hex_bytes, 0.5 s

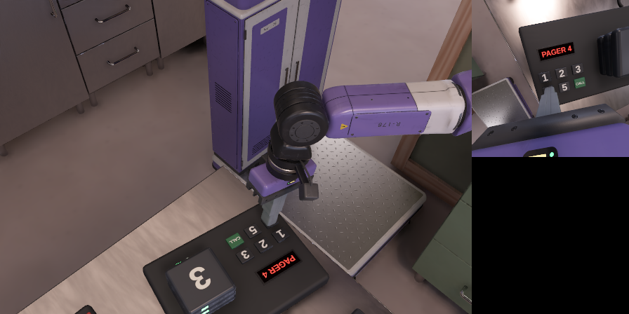R 66 738 450, -12 99 -7, -84 -14 -53, 0. Camera 789, 0 78 63, 100 0 0

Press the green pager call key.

7FCAF378F800800800FFF
